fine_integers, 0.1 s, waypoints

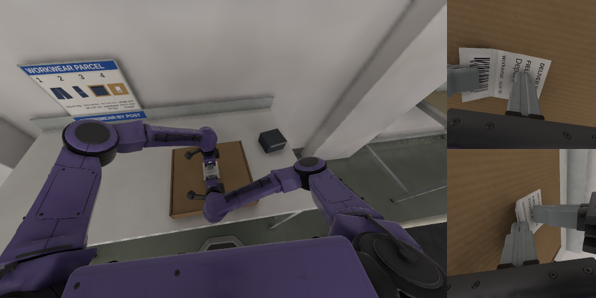R 423 18 94, 81 5 -59, 58 4 81, 0. L 492 22 88, -5 0 -100, 100 7 -5, 0. Base. Head -6 54. Camera 123 -7 742, 58 -6 -81, -10 -100 0
42271,1805,9406,16040,17166,8749,27,49183,2185,8769,-21172,-22696,526,0,0,0,0,-992,9486

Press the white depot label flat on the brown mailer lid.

42299,1785,9476,16031,17143,8809,0,49099,2195,8171,-21283,-22649,434,22,0,-1,1,-1012,9486
